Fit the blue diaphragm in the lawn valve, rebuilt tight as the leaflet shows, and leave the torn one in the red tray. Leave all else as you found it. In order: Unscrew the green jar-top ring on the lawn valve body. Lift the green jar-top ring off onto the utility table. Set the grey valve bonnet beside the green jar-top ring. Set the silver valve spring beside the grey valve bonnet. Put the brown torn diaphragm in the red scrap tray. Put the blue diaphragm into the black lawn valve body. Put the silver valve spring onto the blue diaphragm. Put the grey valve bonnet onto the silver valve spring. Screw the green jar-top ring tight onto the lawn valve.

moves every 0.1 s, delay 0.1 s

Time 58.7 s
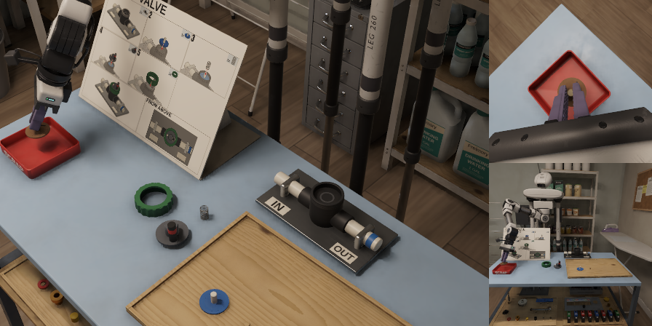C543 R388739529456589489478500597010e445639606

R502532498e490542510
R500524498500500501500e494529506
R500514499
hold
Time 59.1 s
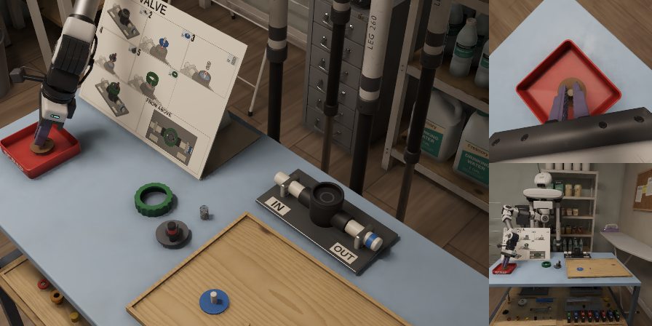C543 R388750529455589489478500597010e441652608

hold
hold
R500500501500500500513
hold
R500500500
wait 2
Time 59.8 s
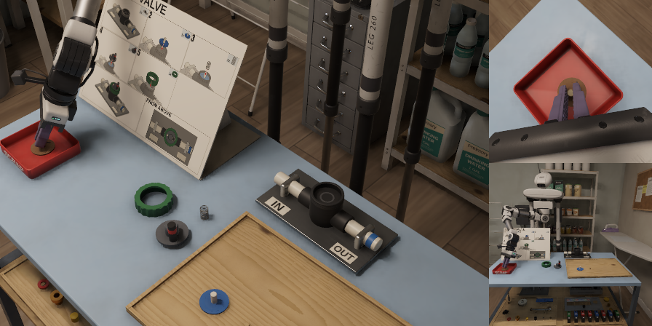C543 R388750529455589490478500597014e441653608

hold
R504493501500499500500
R511480501500498500500
R522470495500495500500
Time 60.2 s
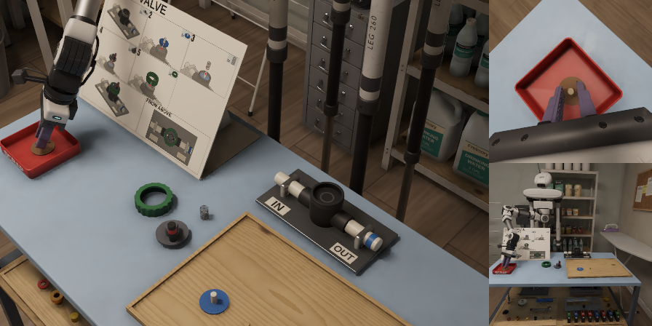C543 R389749529455589489477500597023e441653609

R532470483500492500500
R539478470500489500500e501496500
R542486462500487500500e496506491
R542493458500486500500e494505484
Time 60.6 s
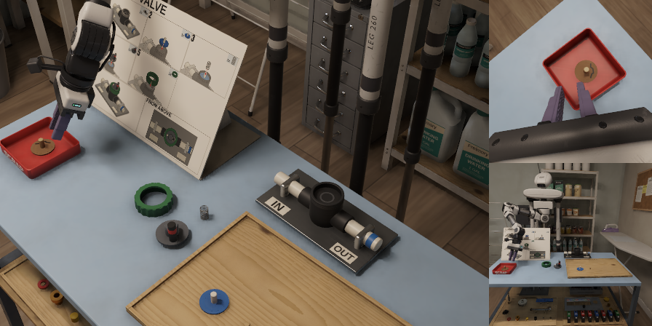C543 R403738521456588484465500594023e444646610

R541496456500486500500
R541498455500487500500
R541499455500487500500
R541499455500487500500
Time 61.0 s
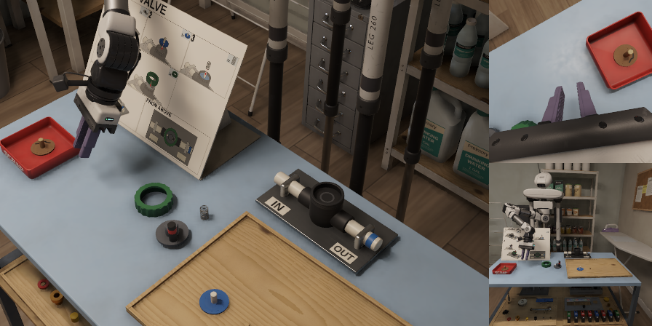C543 R420736504460588476449500586023e441648602

R541499455500486499500e496501464
R541500455500486500500
R541500455500487500500
R542499455499487500500
